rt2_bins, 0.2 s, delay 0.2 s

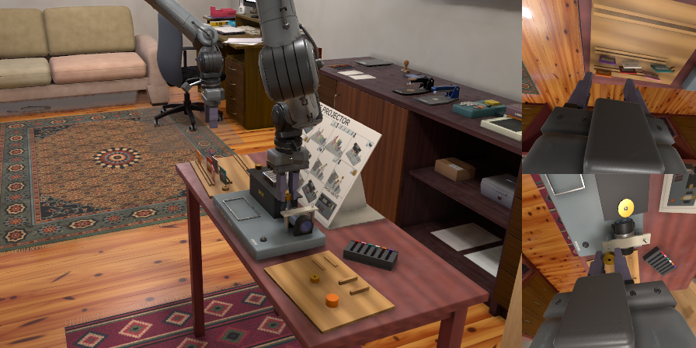R 177 -186 147, 0 -1 -100, 99 -17 0, 21. L 268 398 171, 0 0 -100, -27 -96 0, 59. Base. Camera -540 -1175 718, 50 77 -39, 84 -54 1

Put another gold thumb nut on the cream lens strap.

0 128 128 128 128 128 128 255 128 128 128 128 128 128 94 128 128 128
